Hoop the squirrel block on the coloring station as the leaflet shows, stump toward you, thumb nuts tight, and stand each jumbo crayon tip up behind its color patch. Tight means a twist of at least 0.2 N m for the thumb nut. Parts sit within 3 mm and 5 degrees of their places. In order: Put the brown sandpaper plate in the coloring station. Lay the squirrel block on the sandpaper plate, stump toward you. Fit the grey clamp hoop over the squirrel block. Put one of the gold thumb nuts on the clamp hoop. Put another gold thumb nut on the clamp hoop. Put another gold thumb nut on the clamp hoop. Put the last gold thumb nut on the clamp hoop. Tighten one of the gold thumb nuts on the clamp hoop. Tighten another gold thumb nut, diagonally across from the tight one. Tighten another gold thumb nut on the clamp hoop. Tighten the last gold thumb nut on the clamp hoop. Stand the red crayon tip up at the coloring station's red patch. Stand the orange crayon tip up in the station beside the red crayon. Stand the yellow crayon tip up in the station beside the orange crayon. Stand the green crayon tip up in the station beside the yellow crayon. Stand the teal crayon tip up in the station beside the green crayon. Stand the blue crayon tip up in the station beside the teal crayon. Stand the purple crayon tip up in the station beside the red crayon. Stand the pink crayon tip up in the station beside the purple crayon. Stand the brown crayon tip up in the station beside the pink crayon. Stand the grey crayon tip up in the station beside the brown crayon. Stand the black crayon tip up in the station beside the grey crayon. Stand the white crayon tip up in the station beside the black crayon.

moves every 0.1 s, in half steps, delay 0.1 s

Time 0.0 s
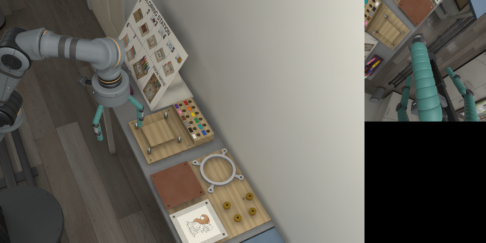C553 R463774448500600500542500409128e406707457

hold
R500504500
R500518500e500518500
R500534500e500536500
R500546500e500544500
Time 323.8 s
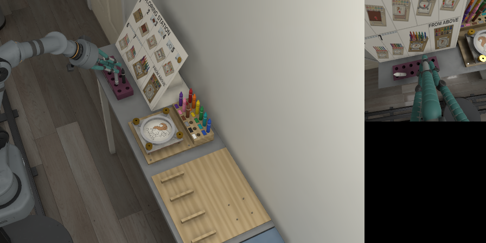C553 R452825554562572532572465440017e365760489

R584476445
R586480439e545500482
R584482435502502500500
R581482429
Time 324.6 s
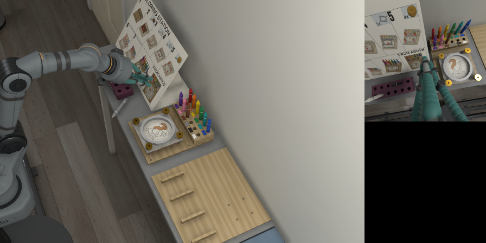C553 R484817528561572532572466439011e384759480

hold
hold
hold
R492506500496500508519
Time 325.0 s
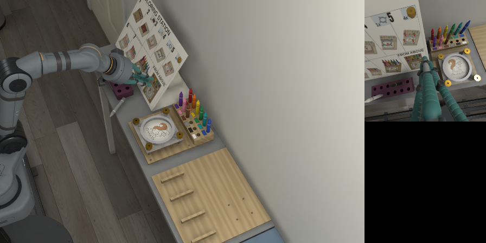C553 R484817528562572532571465439011e385759480

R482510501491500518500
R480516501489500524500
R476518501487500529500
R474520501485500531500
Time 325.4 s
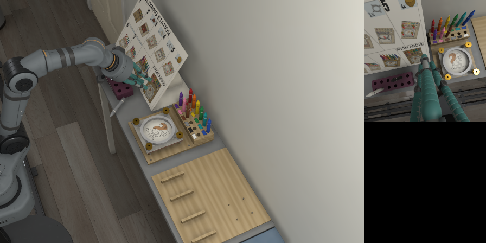C553 R480820528551582527576472441028e389760482

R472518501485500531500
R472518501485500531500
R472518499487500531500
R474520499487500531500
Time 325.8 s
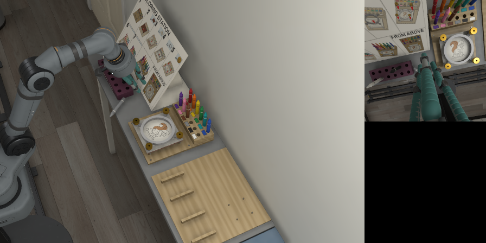C553 R473824529528595516581485444030e402764487

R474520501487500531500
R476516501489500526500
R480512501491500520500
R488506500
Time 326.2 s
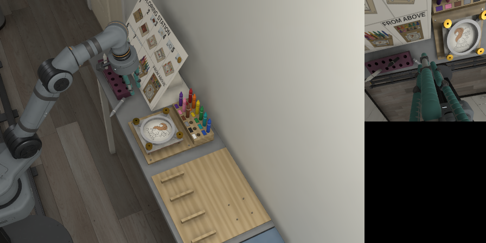C553 R468827529510599507583496444030e414770491

R496502500498500504500
hold
R502500500
hold
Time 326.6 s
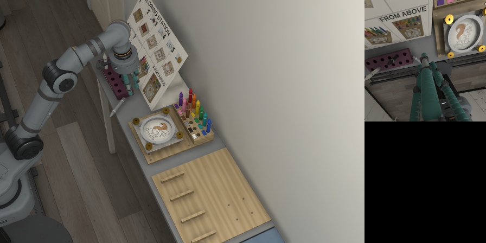C553 R467827529508599506583497444030e415771492

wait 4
R498500500
R494502504502498502500
R488506510504496504500
R481508517508494506500
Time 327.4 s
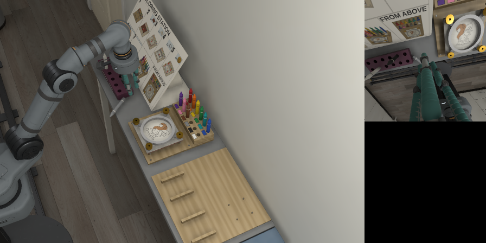C553 R467828529507599508584498445030e415771491

R471510523512490508500
R461512530514488511500e482494499
R455512538519488513500e480496501
R448510546523490513500e474492495
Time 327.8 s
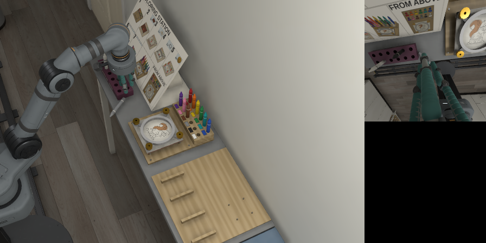C553 R461830534501599516587507451030e413770491

R442508550529492513500e470488491
R440502554533492515500e468488489
R440496558537496515500e466486489
R442492560539502513500
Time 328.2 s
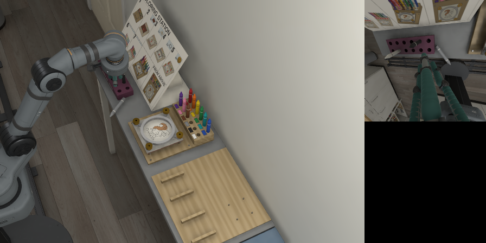C553 R448831547488592538588528462030e404767489

R446484560540508510500
R456478556540514510500
R470474547540520508500
R483474537540526506500
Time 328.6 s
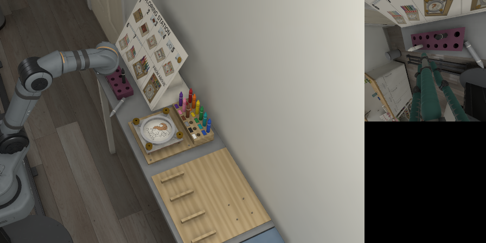C553 R438829558485577561583543466030e397764486

R495476524536534507500
R508480508530542507500
R520488489526546507500
R527498469520548505500
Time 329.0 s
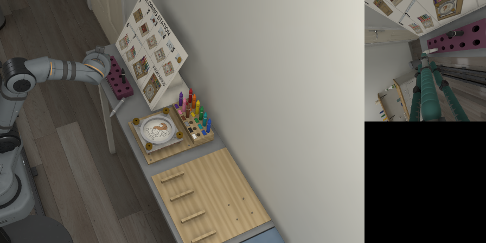C553 R437823563503555583570558459030e382760481

R530512451514552505500
R527524435508552508500
R521534423504552510500
R515542415500550512500
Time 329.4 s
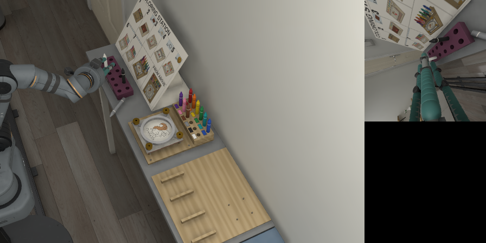C553 R443826553529548583551566444030e374759477

R505548410497546514500e449496482
R496552408493542514500e453498482
R489552412493538514500e459498484
R481548421493532514500e465496485
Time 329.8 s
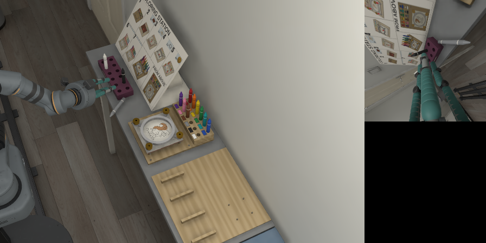C553 R444836534550552569522569431030e363758473

R479542431492526512500
R482536445492522510500
R484526461494516508500
R489516476496510506500
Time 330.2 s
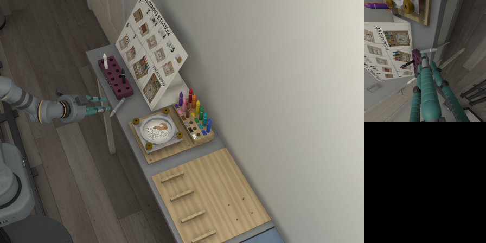C553 R439846517558561554500566425030e357757470

R496508488
R500504498498502502500
hold
hold
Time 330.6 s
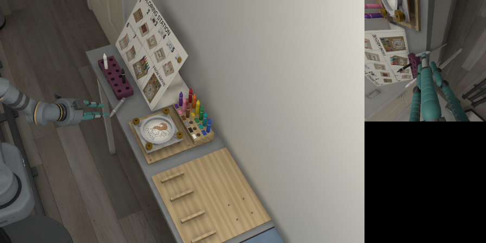C553 R438848514559563551496565424030e356757470

hold
R508508508
R519518515
R523522517
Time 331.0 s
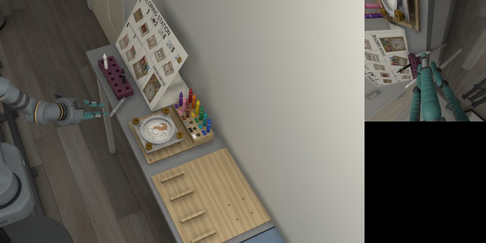C553 R439849516559563551495565424030e359758471

R519518515
R508510510
hold
R500500500
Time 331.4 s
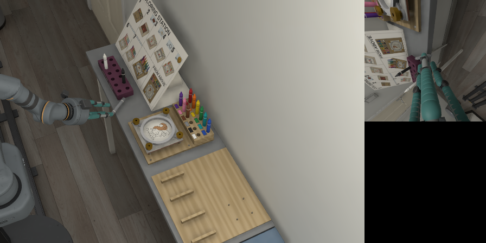C553 R442852518559563551495565424030e363759473

hold
hold
hold
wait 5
R502508508498502500500
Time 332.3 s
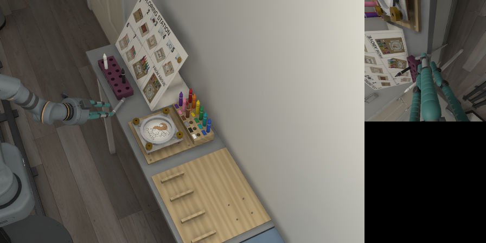C553 R442852518559563551496565424030e363759473

R507518516
R511522520498502500500
R515518515
R510510508
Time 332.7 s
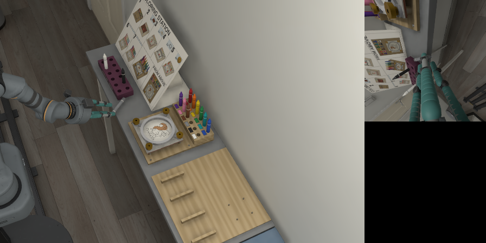C553 R444856522559564549494564423030e366761475

hold
hold
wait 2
R502502502
R504506504
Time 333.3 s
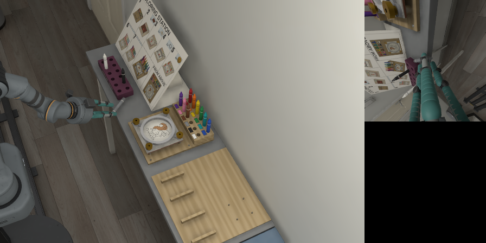C553 R445857522559564549494564423030e368762476

R504506506
R504506506
hold
hold
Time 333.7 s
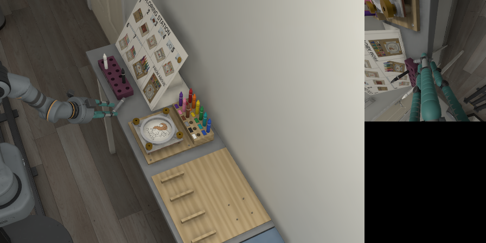C553 R446858523559564549494564423030e369762477

hold
R500500500500500500482
R500500500
hold
hold
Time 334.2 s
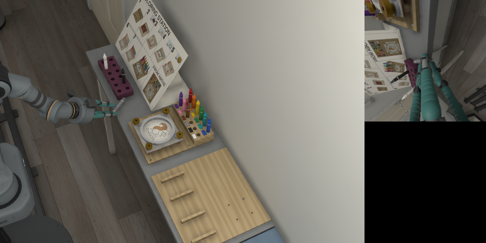C553 R446858523559564549494564423021e370762477

hold
hold
hold
R500500500500500500504
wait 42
R500498500
R500484500
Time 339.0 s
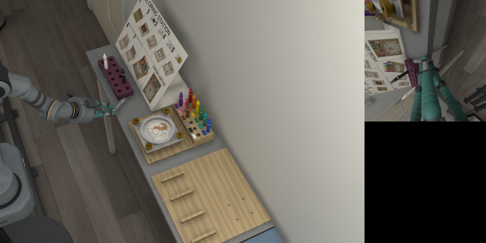C553 R446858523559564549494564423017e369762477

R500470500
R498462498
R494456496
R488444490
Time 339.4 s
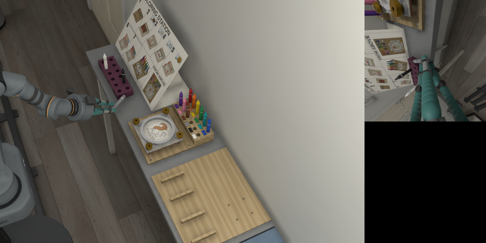C553 R446852523559564549494564423017e366760475

R479432487
R477428483
R477428481
R489430480504504506500
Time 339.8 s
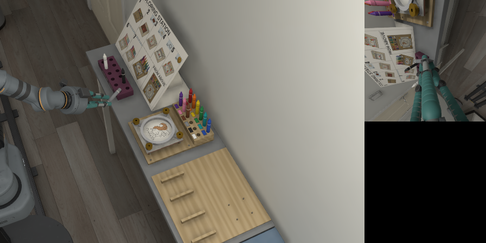C553 R442838520560564549495564423017e353755471

R511432480515512515500
R541444476525524529500
R573468477540538542500
R593490480548550552500
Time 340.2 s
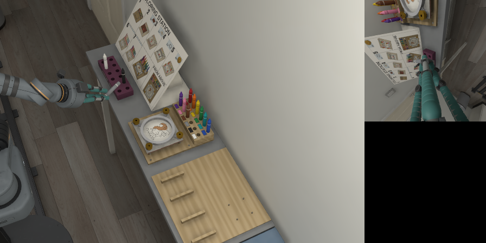C553 R446823515557565550475572435017e352755470

R596498486552554556500
R590498487552556558500
R584498487550558558500
R578498487548558558500
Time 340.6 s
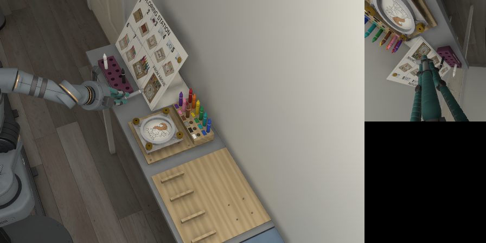C553 R464823512550568553431569476017e370756471

R574500487546558560500
R571500485544560560500
R571500485542560560500
R570500487540560562500
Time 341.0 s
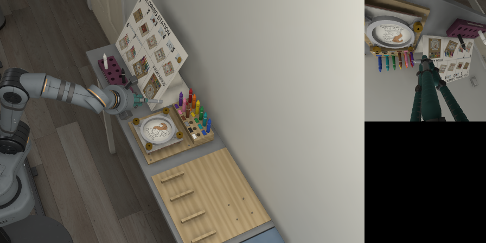C553 R480823509542571557410529531017e391759469

R570500489538560563500
R574500489536562563500
R576502489537562565500
R580504489535562565500
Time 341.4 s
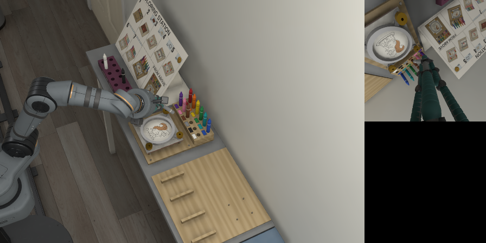C553 R496823506534573560433475569017e411764465

R586506491531562565500
R586508493528558561500
R582512495524550551500
R570516497520540541500
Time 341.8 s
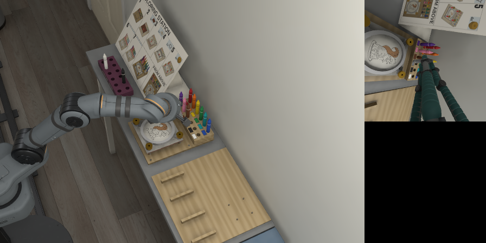C553 R516825503525574563496436577017e441779457

R550518500513528528500
R530516501509516514500
R512508502504508506500
R504500502
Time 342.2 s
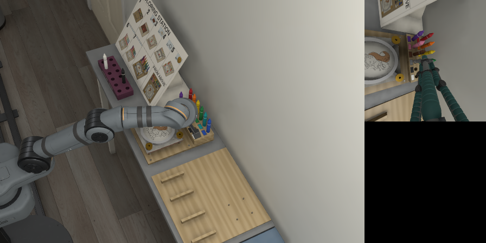C553 R525828503522573564521432570017e450786454

hold
hold
hold
hold
hold
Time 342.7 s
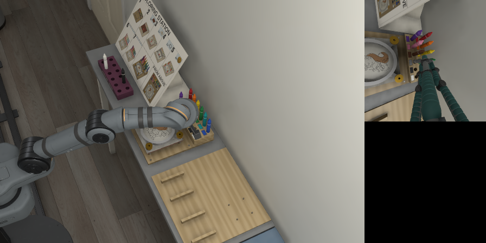C553 R525828503523573565523432569017e451787454

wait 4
R502502502498500496500
R504504504496500492500
R500504506496500494500
hold
